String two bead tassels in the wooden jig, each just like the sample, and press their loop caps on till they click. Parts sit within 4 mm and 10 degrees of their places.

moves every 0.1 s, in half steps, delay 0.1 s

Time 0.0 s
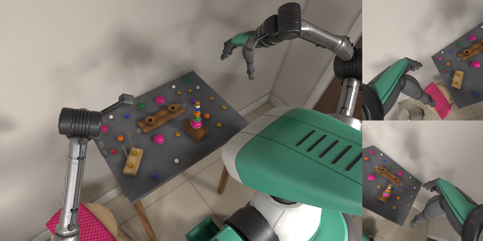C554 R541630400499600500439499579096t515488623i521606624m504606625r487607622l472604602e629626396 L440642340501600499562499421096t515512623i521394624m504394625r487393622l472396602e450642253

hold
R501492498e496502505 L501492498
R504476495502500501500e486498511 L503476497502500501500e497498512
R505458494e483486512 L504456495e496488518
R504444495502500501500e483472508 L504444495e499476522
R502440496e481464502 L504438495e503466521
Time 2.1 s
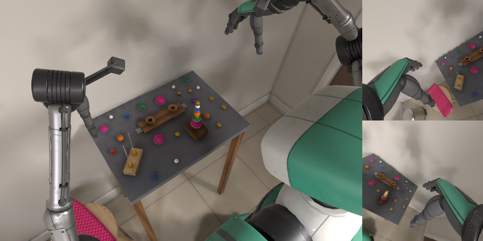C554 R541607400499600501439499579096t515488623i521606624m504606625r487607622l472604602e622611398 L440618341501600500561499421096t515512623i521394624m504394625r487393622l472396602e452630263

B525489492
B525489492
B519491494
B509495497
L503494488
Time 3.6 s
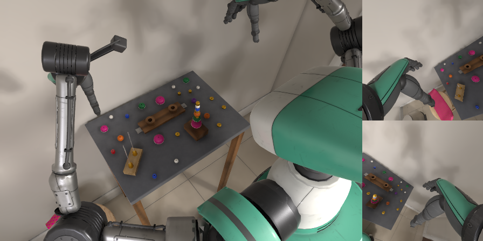C554 R541607413499600500441499580096t515488623i521606624m504606625r487607622l472604602e622611409 L439618357501600499559499420096t515512623i521394624m504394625r487393622l472396602e449630279

Li498500500m500512501r500507501l500501501
Li496500500m500543488r500533498l502518507
Li495500500m501558464r501561474l505549500
Lm502542455r502553453l507562474
Li498500500m502518467r499528453l504541454
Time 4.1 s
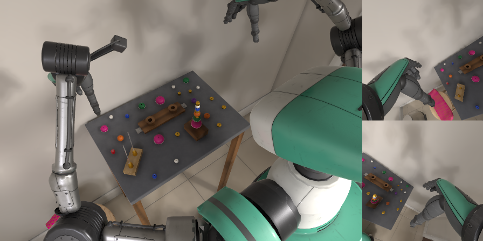C554 R541607413499600500441499580096t515488623i521606624m504606625r487607622l472604602e622611409 L439618357501600499559499420076t515512623i517395624m505448601r490445607l476434607e449630279

Lm501504486r501507475l501514462
Lm500502493r501501493l500500481
Lr501500498l501500497
Rm500499500 Lm500500497r501500498l501500498
Ri498500500m500488501r500494501l500499500 Lr500500498l501500498
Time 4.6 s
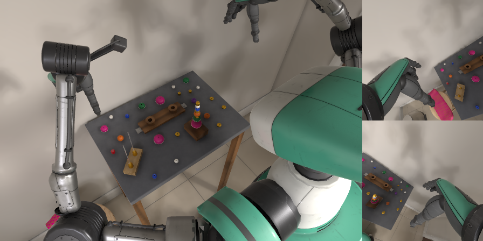C554 R541607413499600500441499580096t515488623i521606624m504606625r487607622l472604602e622611409 L439618357501600499559499420072t515512623i515394624m506457575r490460570l479461562e449630279

Ri496500500m500457488r500467498l502482507 Lr500500498
Ri495500500m502443464r502439474l505451500 Lr500500498
Rm502458455r502446453l507438474 Lr500500498l500500499
Ri498500500m502482467r504472453l505458454 Lr500500498
Rr502494474l503485462
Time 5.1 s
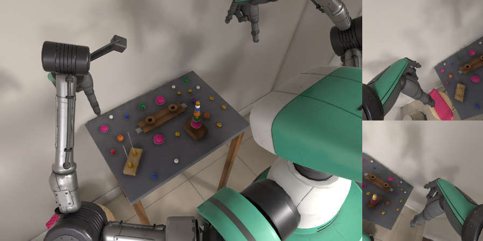C554 R541607413499600500441499581072t515488623i516604624m506546585r490542585l477543590e622611409 L439618357501600499559499420072t515512623i515394624m506456574r490460567l479461560e449630279

Rm500498493r500499492l500501483
Rr500500494l501501494
R498496499t500505501i500495501m500500497l501501496 L499496497t500495501i500504501
R494492495t500510502i500490502 L497488497501500498500t500490502i500510502
R483496490499502502500t500512501i500488501l500500499e495484496 L493492490504500495500t500489501i500511501e499490482
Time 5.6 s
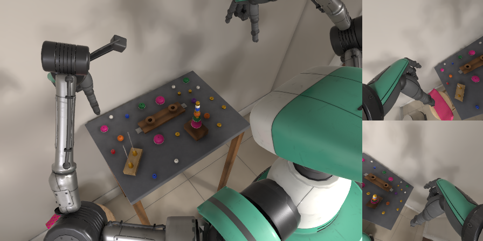C554 R541607413499600500441499580067t515491624i515602625m506544575r490540566l479539560e622611409 L439618357501600499559499420067t515509624i515398625m506456574r490460566l479461559e449630279

R469510481496502505500t500513500i500487500e496482494 L488510483506500492500t500487500i500513500e499498460
R454528475495502506500t500510500i500489500e496482494 L479534475509500489500t500490500i500511500e499518440
R442546467495504506500t500511500i500488500e485494500 L472560470511500485500t500489500i500512500e503534422
R435558464494504508500t500512500i500488500e473504505 L466576463515498482500t500488500i500512500e509536403
R432566462494504508500t500511500i500488500 L465590457516498479500t500489500i500512500e519532390
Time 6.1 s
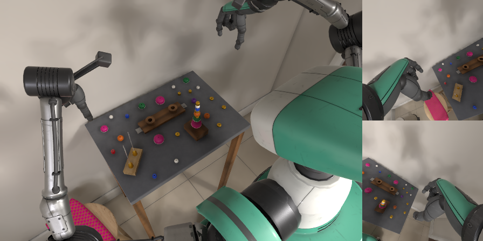C554 R530613407495600497443500582038t515509625i515582626m506544575r490540566l479539559e620608408 L435625351510599507559499420039t515491625i515418626m506456574r490460566l479461559e449632268

R430566461493504510500t500509500i500488500 L463592457517500477500t500490500i500512500
R430568461493504510500t500509500i500495500 L462592458516500479500t500491500i500507500
R430570461495504511500t500509500i500495500 L460584468515500481500t500491500i500505500
R432570462495506511500t500506498i500491498m500500499 L456570485513500482500t500498499i500505499
R432570462495506511500t500501500i500498500m501500500 L458556496511502485500t501488497i502517496m500500498r500499498l500499498
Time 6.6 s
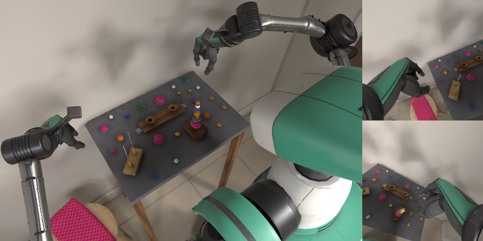C554 R512631396486599491446500584017t515525625i516569626m506544574r490540566l479539559e609612410 L426648342527594520560500420017t515476625i516431626m506456574r490460566l479461559e457634241

R429570463494504508500t500502500i500498500m501500500 L465540504507502490500t500499500i499500500m501500500r500499500l500499500
R430570461496504509500t501513497i501490497m500500498r500501498l500500498 L476524504505500494500t500491498i500506498m500500499r500500499l500500499
R432568460495504511500t500501500i499500500m499500500r500500501l501500500 L489510504t499503501i498493502m500500501r500500501l500500501
R432568460495504511500i499504501r500500501l500500501
R432568462495504511500l500500501 Ll500500501
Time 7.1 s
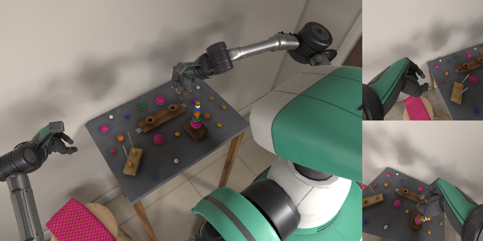C554 R494649386478597487449500586007t516531623i516562624m506543573r490540566l479539559e594618410 L420656343534591525559500419008t515470623i515437625m506456574r490460566l479461559e457634240

R432570462495506511500 L500500500i500498500
R432572462495506511500
R430572461495504511500
R430570461497504512500
R433568463498504510500
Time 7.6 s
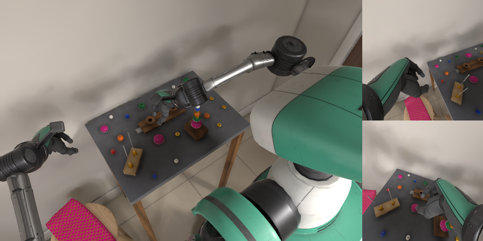C554 R475667375470594483453501588013t515527624i515566625m506544574r490540566l479539560e578626405 L419656343534591525559500419013t515473624i515434625m506456574r490460566l478461559e457634240

R439566465496504509500
R445560471497504507500
R455552477498504508500
R467540485
R480530491
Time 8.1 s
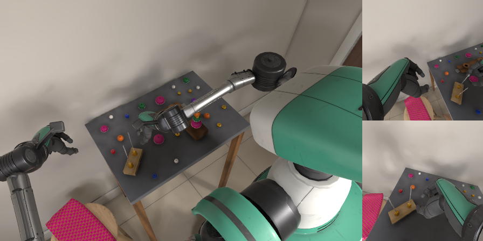C554 R461683366463591481455500589013t515527624i515566625m506544574r490540566l479539560e565635397 L419656343534591525559500419013t515473624i515434625m506456574r490460566l478461559e457634240

R489518495499502502500
hold
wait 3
R500500500
R500498500
hold
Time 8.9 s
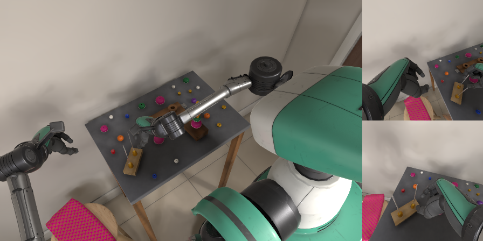C554 R459686365462591481456500590013t515527624i515566625m506544574r490540566l479539560e563638395 L420656343534591525559500419013t515473624i515434625m506456574r490460566l478461559e457634240

hold
hold
R498510499
R494524495
R490536493
R486542492
